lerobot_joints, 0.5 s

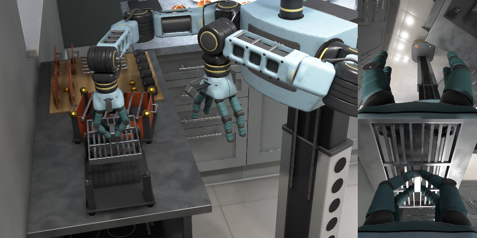R joints 88 40 -83 87 -92 96 71, 529 -194 176, -2 -1 -100, -90 43 1, 8, tips 19 -12 130, 19 12 131, -19 12 131, -19 -13 130. L joints 111 40 -88 111 -69 99 -16, 398 110 296, 0 0 -100, 0 -100 0, 112, tips 19 66 131, 19 -66 131, -19 -66 131, -19 66 131. Torso joints 790. Base. Camera 1084 951 960, -48 -71 -51, -81 58 -4
{"right_j1.pos": 87.5, "right_j2.pos": 40.2, "right_j3.pos": -83.0, "right_j4.pos": 86.6, "right_j5.pos": -92.1, "right_j6.pos": 96.1, "right_j7.pos": 71.5, "right_grip.pos": 7, "right_thumb_x.pos": 18.6, "right_thumb_y.pos": -12.3, "right_thumb_z.pos": 129.6, "right_index_x.pos": 18.6, "right_index_y.pos": 12.1, "right_index_z.pos": 130.6, "right_middle_x.pos": -18.6, "right_middle_y.pos": 11.9, "right_middle_z.pos": 130.9, "right_ring_x.pos": -18.6, "right_ring_y.pos": -12.6, "right_ring_z.pos": 130.3, "left_j1.pos": 111.4, "left_j2.pos": 39.6, "left_j3.pos": -87.8, "left_j4.pos": 111.3, "left_j5.pos": -68.8, "left_j6.pos": 98.5, "left_j7.pos": -16.3, "left_grip.pos": 100, "left_thumb_x.pos": 18.6, "left_thumb_y.pos": 66.1, "left_thumb_z.pos": 131.0, "left_index_x.pos": 18.6, "left_index_y.pos": -66.1, "left_index_z.pos": 131.0, "left_middle_x.pos": -18.6, "left_middle_y.pos": -66.1, "left_middle_z.pos": 131.0, "left_ring_x.pos": -18.6, "left_ring_y.pos": 66.1, "left_ring_z.pos": 131.0, "t1.pos": 789.7, "forward.pos": 0.0, "left.pos": 0.0, "turn_left.pos": 0.0}

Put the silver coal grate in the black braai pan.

{"right_j1.pos": 86.7, "right_j2.pos": 37.3, "right_j3.pos": -83.4, "right_j4.pos": 84.5, "right_j5.pos": -93.1, "right_j6.pos": 94.5, "right_j7.pos": 72.2, "right_grip.pos": 0, "right_thumb_x.pos": 18.6, "right_thumb_y.pos": 8.8, "right_thumb_z.pos": 117.8, "right_index_x.pos": 18.6, "right_index_y.pos": -22.0, "right_index_z.pos": 108.0, "right_middle_x.pos": -18.6, "right_middle_y.pos": -23.2, "right_middle_z.pos": 107.4, "right_ring_x.pos": -18.6, "right_ring_y.pos": 21.5, "right_ring_z.pos": 108.6, "left_j1.pos": 111.4, "left_j2.pos": 39.7, "left_j3.pos": -87.7, "left_j4.pos": 111.4, "left_j5.pos": -68.8, "left_j6.pos": 98.5, "left_j7.pos": -16.3, "left_grip.pos": 100, "left_thumb_x.pos": 18.6, "left_thumb_y.pos": 66.1, "left_thumb_z.pos": 131.0, "left_index_x.pos": 18.6, "left_index_y.pos": -66.1, "left_index_z.pos": 131.0, "left_middle_x.pos": -18.6, "left_middle_y.pos": -66.1, "left_middle_z.pos": 131.0, "left_ring_x.pos": -18.6, "left_ring_y.pos": 66.1, "left_ring_z.pos": 131.0, "t1.pos": 789.9, "forward.pos": 0.0, "left.pos": 0.0, "turn_left.pos": 0.0}
